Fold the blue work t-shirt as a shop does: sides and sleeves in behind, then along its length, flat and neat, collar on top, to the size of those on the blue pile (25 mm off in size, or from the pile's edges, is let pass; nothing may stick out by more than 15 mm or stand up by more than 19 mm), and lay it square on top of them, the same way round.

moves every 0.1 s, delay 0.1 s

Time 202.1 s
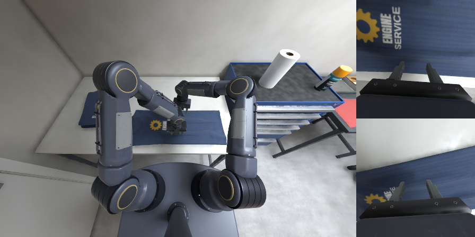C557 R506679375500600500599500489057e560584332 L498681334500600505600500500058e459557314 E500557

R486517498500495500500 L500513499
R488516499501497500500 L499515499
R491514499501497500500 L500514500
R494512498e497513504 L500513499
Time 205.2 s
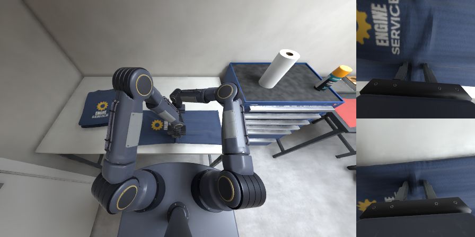C557 R498693375500600500600500500040e554594336 L498693335500600505600500500040e467564319 E500557

hold
R500502498500500500494 L499502498500500500493
hold
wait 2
R501502498500500500494 L500502498500499500494
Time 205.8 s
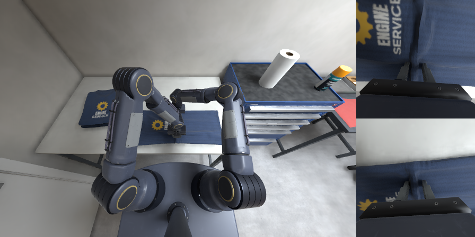C557 R498693375500600500600500500034e554594336 L498693335500600505600500500034e467564319 E500557

hold
L499503499500500500500
R500502499499500500497
R500502499499500500493 L499502498500500500493
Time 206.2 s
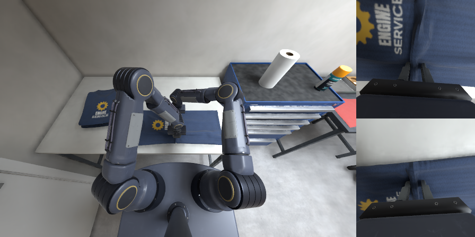C557 R498693375500600500600500500029e554594336 L498693335500600505600500500028e468564319 E500557

hold
hold
hold
R500502498500500500492 L499503499499500500492
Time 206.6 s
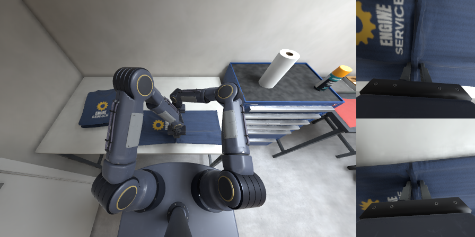C557 R498693375500600500600500500022e554595336 L498693335500600506600500500022e468563319 E500557

hold
hold
hold
R500502498500499500492 L500502498500500501492
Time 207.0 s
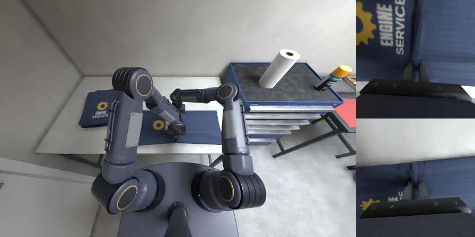C557 R498693375500600500600500500015e554594336 L498693335500600505600500500016e467564319 E500557

R500502498500499500492 L500502499500500501492
R501502498500500499495 L500503499500500500495
R501502498500500499495 L500503498500500500495
R500502499500500500500 L500503498500500500495
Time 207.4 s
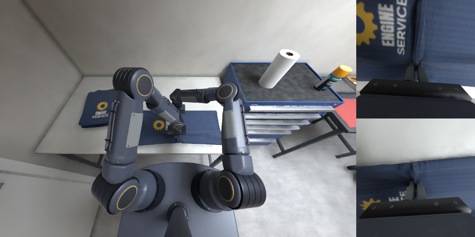C557 R498693375500600500600500500007e554594336 L498693335500600505600500500009e467564319 E500557

hold
hold
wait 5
R500497498 L499498498500500500500
R500492498500500501500 L499493498500500501500e494497499
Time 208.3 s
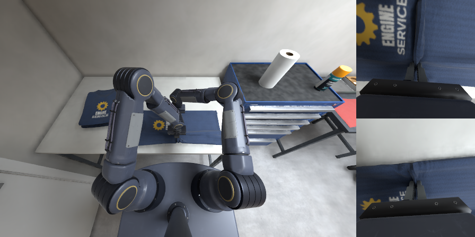C557 R498693375500600500600500500007e554594336 L498693335500600505600500500007e468564319 E500557

R499487499 L498488498
R498484499500500502500 L497485499501500502500
R497483499 L497483499
R497481499500500502500 L497481499501500502500
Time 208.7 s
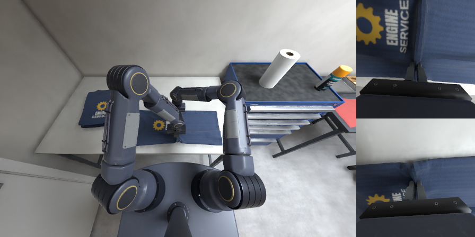C557 R498688374498600500600502500007e555591335 L497688334498600506600502500007e465561317 E500557

R495479500500500502500 L495480499501500502500
R494479499500500503500 L494479498501500503500
R492477499500500503500 L492477499501500503500
R491476499500500503500 L491476499501500503500
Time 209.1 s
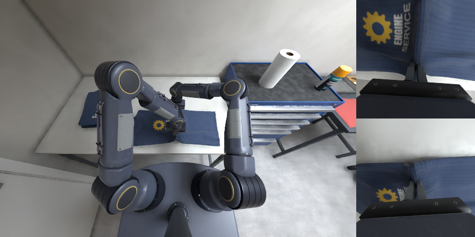C557 R496680374494600500600506500007e556587334 L495680334495600507600505500007e462555313 E500557

R488474500500500503500 L489475499502500504500
R487473499500500504500 L488474499502500504500
R485472499500500504500 L486472499502500504500
R485472499500501504500 L484472499501500504500
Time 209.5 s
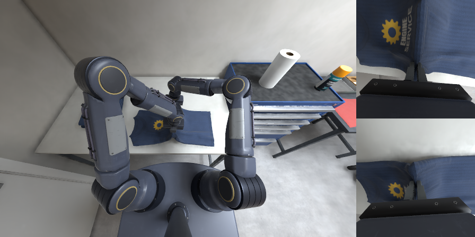C557 R491669374490599500599510500007e557583332 L491669334490599510599510500007e457549306 E500557

R483471499500500504500 L482471499501500504500
R482470499500500504500 L481471499501500504500
R481470499500500504500 L481470499502500504500
R481470499500500505500 L482470499502500505500
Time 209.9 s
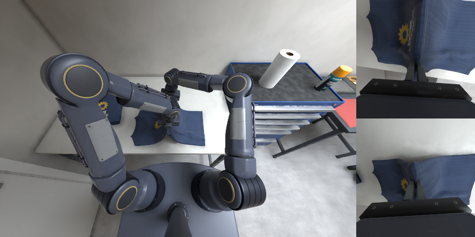C557 R484657374484599500599516500007e555579331 L483657334485598512599515500007e449543298 E500557

R481469499500500505500 L482469499502500505500
R481468499500500504500 L482468499501500505500
R482469499500500504500 L482469499501500504500
R482468499499500504500e491498499 L482469500501500504500
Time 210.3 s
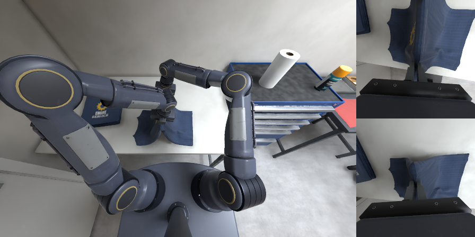C557 R476644374478598500598522500007e552576329 L476644334479597514598522500007e442538288 E500557

R483468499499500504500 L482469500501500504500
R483470499499500504500 L483470499500500504500
R483470499500500504500 L483470499500500504500
R483470499500500504500 L483470499501500504500
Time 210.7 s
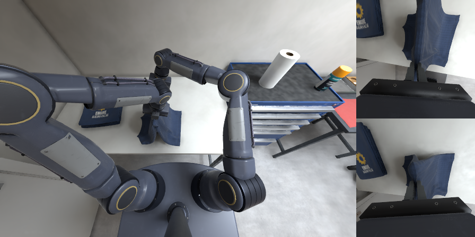C557 R468632375473596498596527500007e548574328 L468632334474595514596526500007e436535280 E500557

R483471499500500504500 L483471499501500504500
R483472499499500504500 L483472499501500505500
R484473499499500503500 L484473499501500504500
R485474499500500503500 L485474499501500504500
